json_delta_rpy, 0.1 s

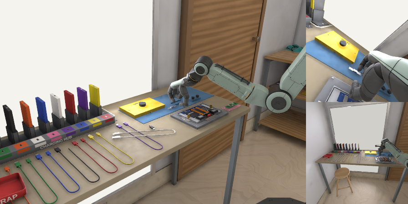R 621 -264 837, 2 -2 -100, 61 -80 2, 21, tips 22 28 130, 23 84 130, 8 52 88, -13 49 76. Base. Camera 767 991 1388, -2 -92 -39, -100 1 1

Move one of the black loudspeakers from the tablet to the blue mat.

{"arm": {"position": {"x": -13.9, "y": 17.2, "z": 0.8}, "rotation": {"roll": -0.1, "pitch": -0.1, "yaw": 0.4}, "grip": 0.19, "ring": {"ring_x": 0.0, "ring_y": -0.7, "ring_z": 0.9}}}
